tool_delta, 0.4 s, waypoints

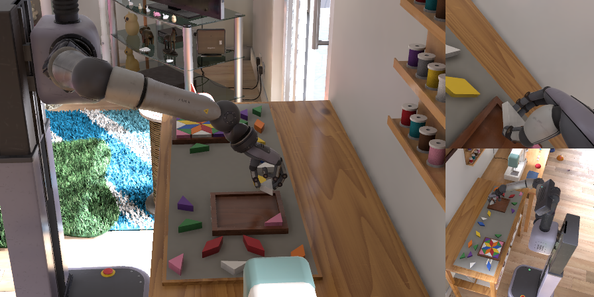R 96 771 1391, 0 100 0, 100 0 1, 25, tips 13 20 105, 20 58 105, 5 58 105, -8 34 53. Base. Camera 839, 0 44 90, 100 1 0

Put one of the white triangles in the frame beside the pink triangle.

R456511509499499497485t500504499i499498500m500498499r500500501 B500500500
